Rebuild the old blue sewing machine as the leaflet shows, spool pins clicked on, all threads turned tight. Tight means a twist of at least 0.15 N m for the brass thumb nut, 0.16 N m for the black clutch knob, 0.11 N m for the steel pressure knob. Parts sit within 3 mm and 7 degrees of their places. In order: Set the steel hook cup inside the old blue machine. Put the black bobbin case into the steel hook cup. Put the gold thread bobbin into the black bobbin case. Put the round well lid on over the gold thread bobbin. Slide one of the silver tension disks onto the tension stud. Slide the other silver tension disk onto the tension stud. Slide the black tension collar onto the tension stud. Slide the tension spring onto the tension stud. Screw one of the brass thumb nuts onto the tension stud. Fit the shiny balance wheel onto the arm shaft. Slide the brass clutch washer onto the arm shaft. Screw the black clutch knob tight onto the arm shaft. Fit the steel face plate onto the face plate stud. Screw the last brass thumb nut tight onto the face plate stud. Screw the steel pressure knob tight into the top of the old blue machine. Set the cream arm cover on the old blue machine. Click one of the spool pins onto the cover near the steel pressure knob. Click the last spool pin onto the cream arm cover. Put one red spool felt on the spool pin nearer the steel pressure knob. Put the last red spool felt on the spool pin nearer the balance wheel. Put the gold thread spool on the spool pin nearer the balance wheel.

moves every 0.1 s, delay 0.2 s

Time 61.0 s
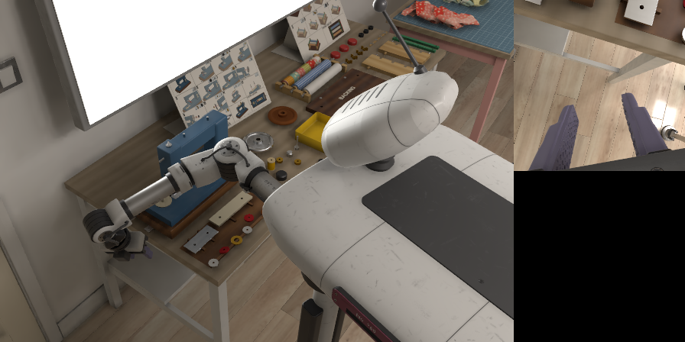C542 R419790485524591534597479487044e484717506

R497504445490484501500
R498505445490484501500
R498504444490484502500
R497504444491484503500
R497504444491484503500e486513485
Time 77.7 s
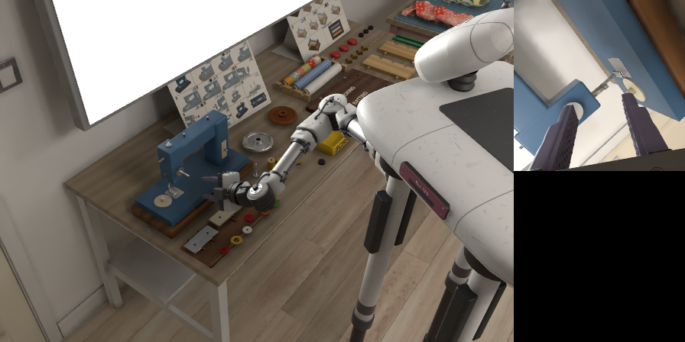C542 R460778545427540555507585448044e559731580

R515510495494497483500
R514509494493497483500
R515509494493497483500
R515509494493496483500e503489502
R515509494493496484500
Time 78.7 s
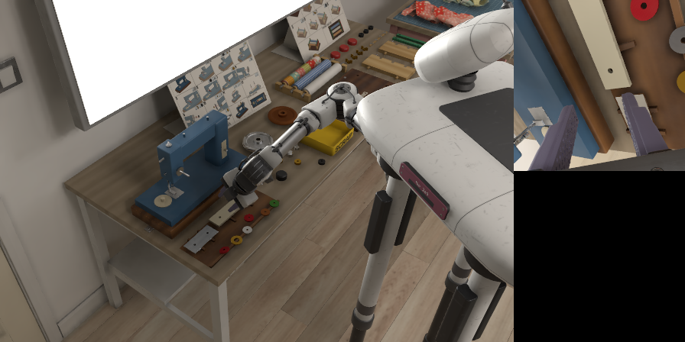C542 R477788538462587531559549435044e564723582

R518509493491495485500
R519509492491495485500e502503501
R519510493491495486500e501504500
R517513493491495488500e500507499
R515515494492496490500
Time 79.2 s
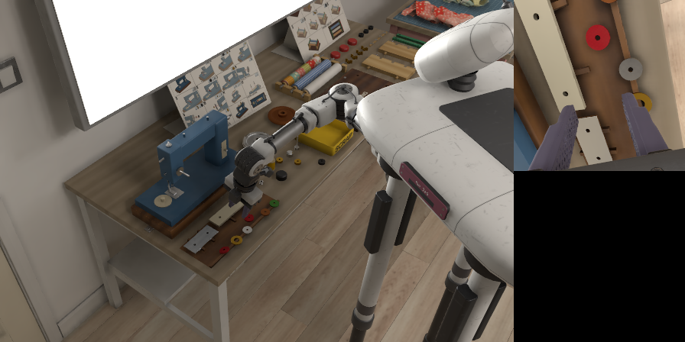C542 R486793535487598513575519436044e565725583

R510510496496498494500
R503504499499499498500
hold
R500500500
R500502500
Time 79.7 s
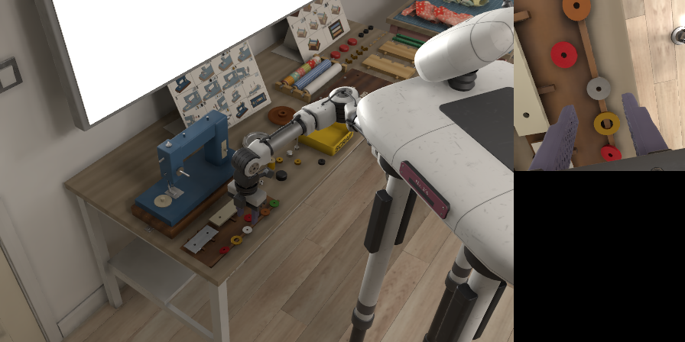C542 R492798532501600503580501440044e565728583

R500512501499500500500
R499523501498500500500
R500527501498500501500
R500524501
R500518501e500508499
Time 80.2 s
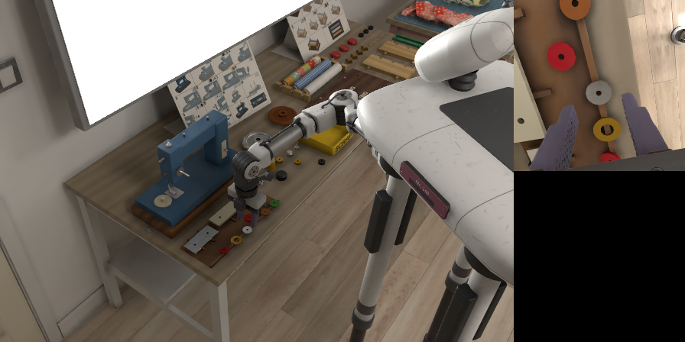C542 R492803532501600501580500440044e566731582

R500513500499500500500e499504499
R500506500
R500502500
hold
R500500500500500500495
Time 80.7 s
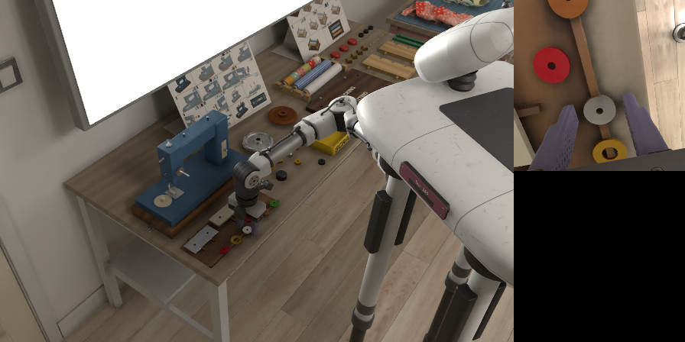C542 R492812533500600499580499440044e566735582

hold
hold
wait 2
R500500500500500500495
hold
R500500500500500500495
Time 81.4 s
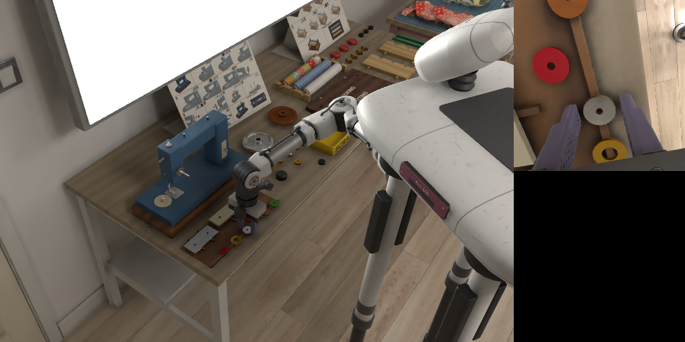C542 R492812533500600499580500440039e566736582

hold
R500500500500500500495
hold
R500500500500500500495
hold
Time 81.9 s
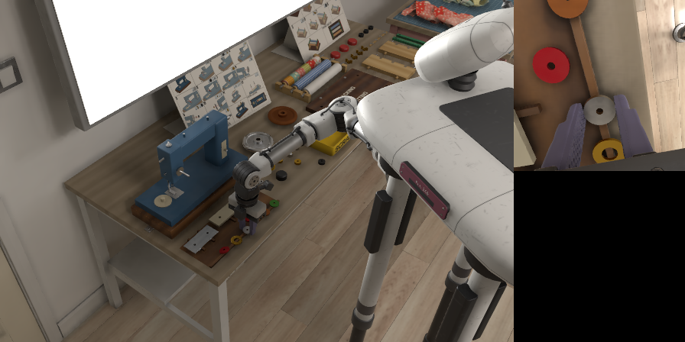C542 R492812533500600499580500440029e566736582

hold
R499492500
R498483501501500501500
R494478502504499505500
R489478503507498509500
R486481504510498512500
R485484505511497513500
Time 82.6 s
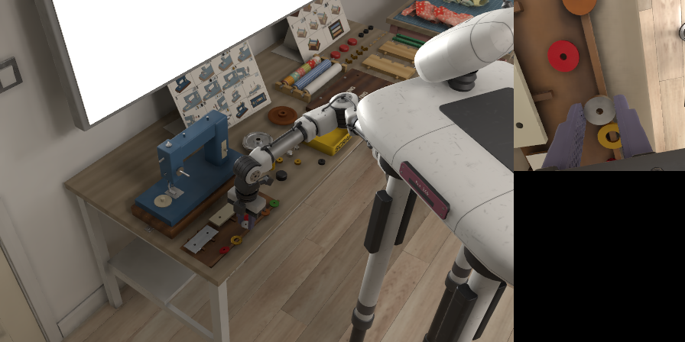C542 R490805533495600503581506441029e566733583

R484485505511497514500e497485500
R484486504511497515500
R485487504512497514500
R486488505512497514500
R485488505512497514500
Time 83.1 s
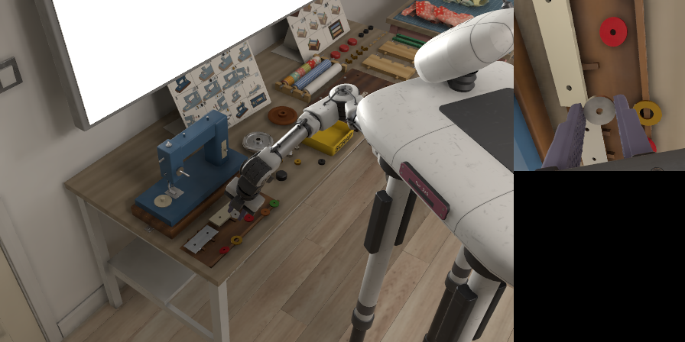C542 R482797536470593522578537450029e566725583

R486488504513498514500
R486488504513498514500
R486488504513498513500
R486487504513498513500e489496495
R487487503513498513500
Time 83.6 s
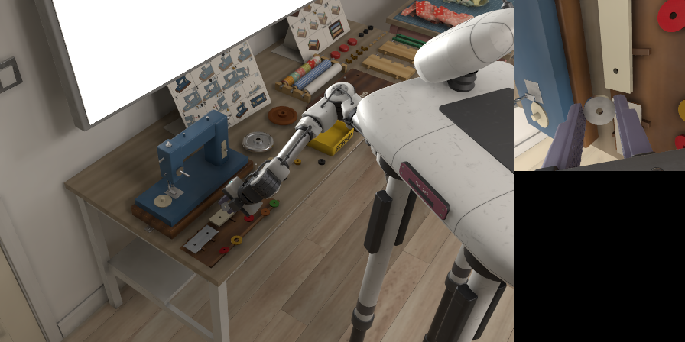C542 R474790538446574540566566465029e563724582

R487487503513498513500
R487487504513498513500
R486486504513498513500
R486486504513499513500
R486486503513499513500
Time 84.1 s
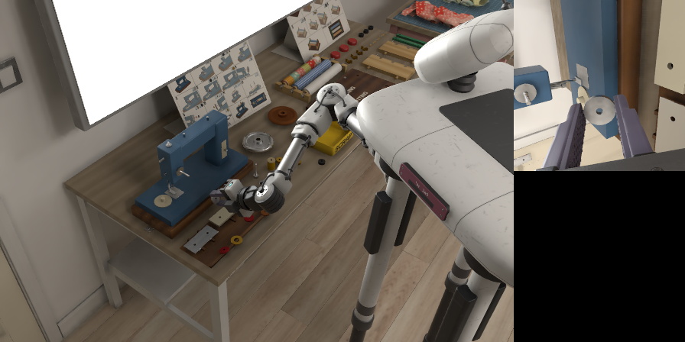C542 R467783540430548552549586486029e557723579

R486485503513499513500
R486484504514499513500
R485484504513500513500e483497490
R482486506511500511500e484496490
R482489507509500509500
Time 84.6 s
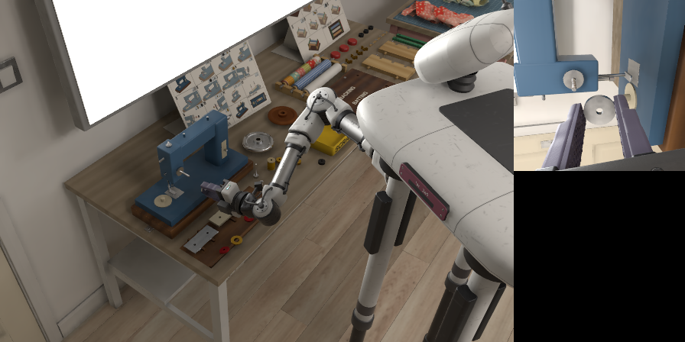C542 R459775542421516559526596510029e550724575

R489494506505500505500
R496498502
hold
hold
R494499509
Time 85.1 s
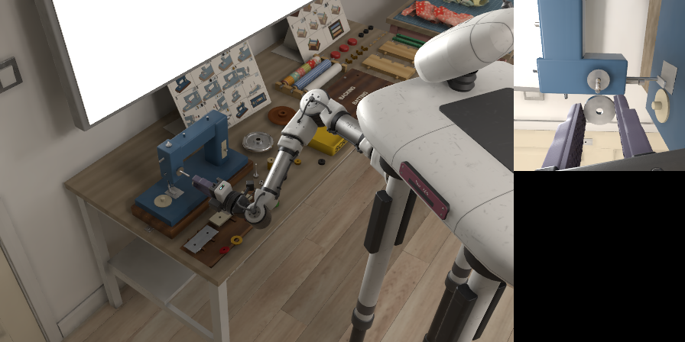C542 R453771544420501560516597520029e544723572

R489498516
R488499515e501494501
R491500509
R493500505
R496499504
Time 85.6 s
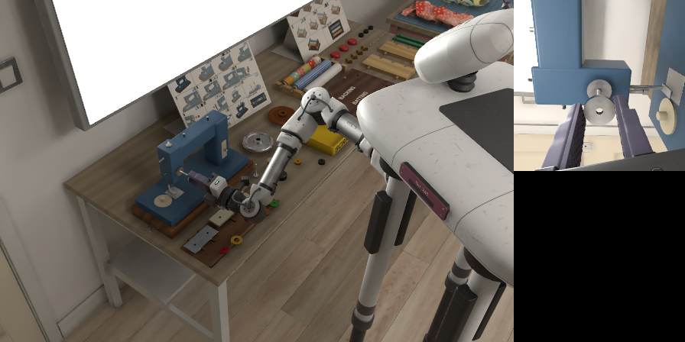C542 R449771549420501560516597520029e545722573

R498500502
hold
R500500500
hold
R499500501
R491500506
R484500512
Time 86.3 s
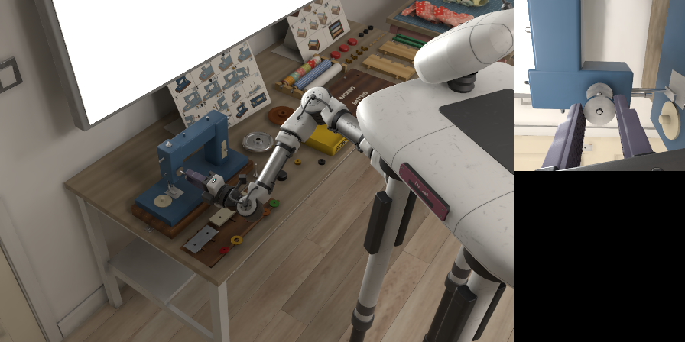C542 R447771551420501560516597520029e545722573

R484500512
R488500509
R493500505
hold
hold
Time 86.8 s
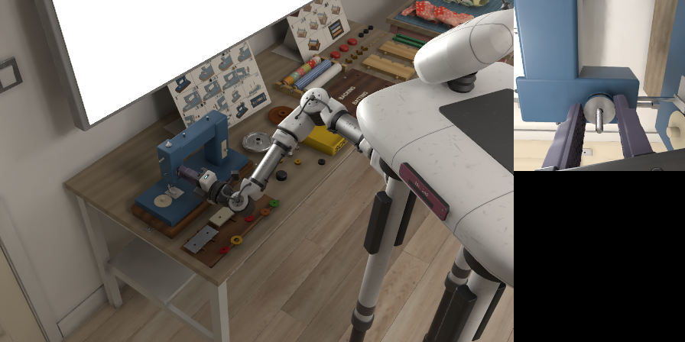C542 R441771555420501560516597520029e544722572

hold
hold
R500500500500500500510
R500500500500500500509
hold
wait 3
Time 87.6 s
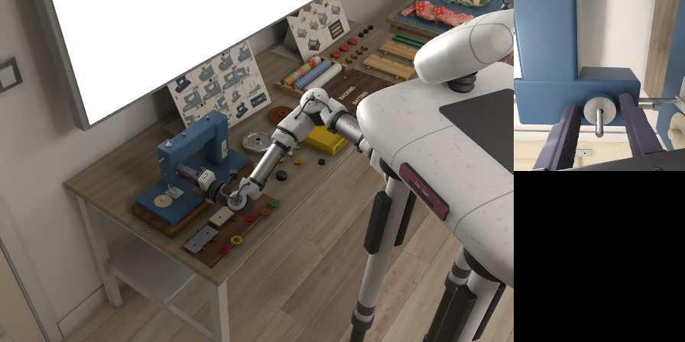C542 R440771556420501560516597519038e544722572

hold
hold
R506500495
R515500491500500500503e500496501
R527498490499500498500e508493506
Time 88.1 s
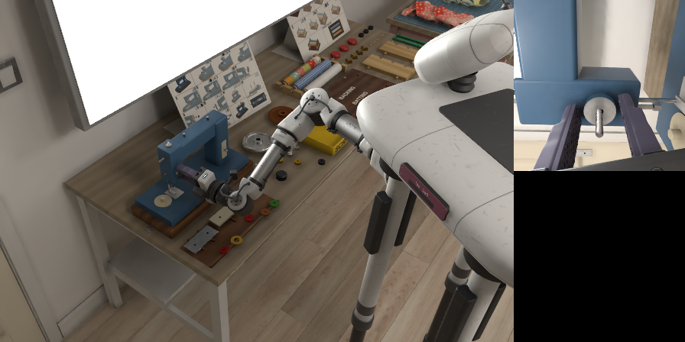C542 R441771555420501560516597519038e544722572

R537495494497500496500
R543493507495501493500e533480519
R545491520493501490503e544469521
R545489528491500488500e557463521
R545489531489500487500e563458516
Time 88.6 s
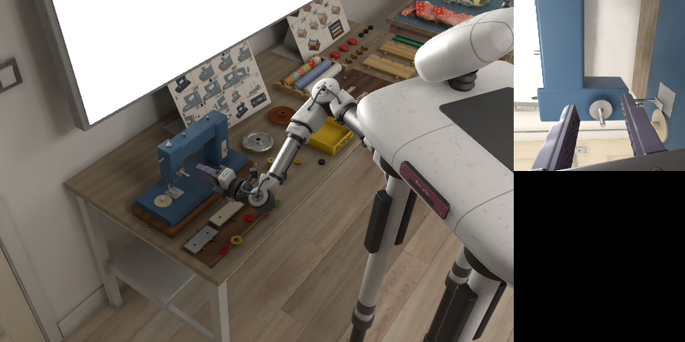C542 R458769555421510560524596514041e553717577

R545490531489500485500e566457509
R544491530489500485500e570467505
R543494528488500485500e572480501
R543497528488500485500e571490497
R542500528488500485500e567499494
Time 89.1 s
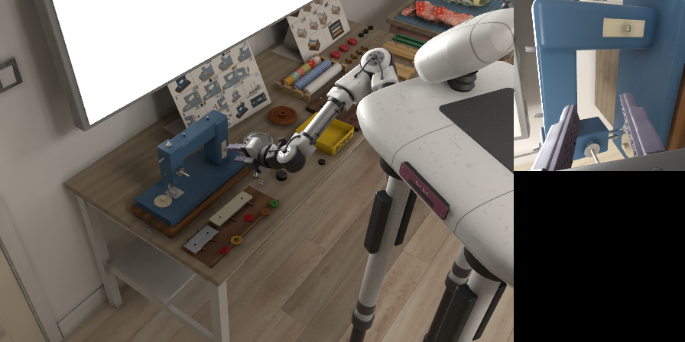C542 R483763570427542555548588496041e586697584

R542503527489500485500e560504492
R541507527489500485500e549500489
R541511526488500485500e540499488
R541515525488500485500e533502489
R541519524488500484500e525505492
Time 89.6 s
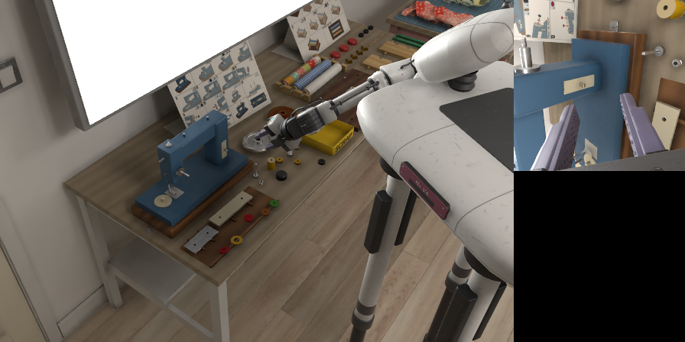C542 R505765585443571542570568479041e620695581

R540523524488500484500
R540525524489500484500
R541527524489499485500
R541528524488499485500
R542530524489500485500e500508502
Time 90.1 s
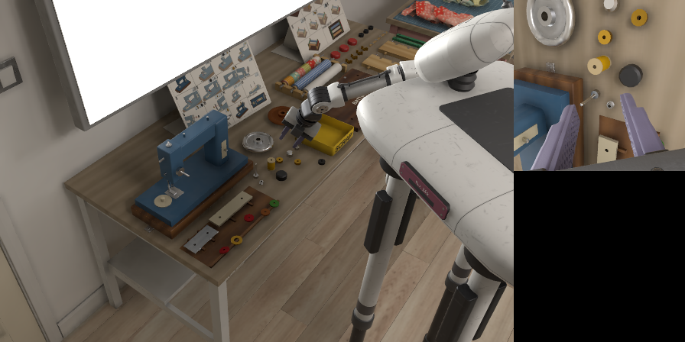C542 R527776598467591525586540468041e632695577

R542530524490500485500e499508503
R541529524490500486500e497513505
R539528524491500488500e497514505
R533528520493500490500
R524525514495500493500
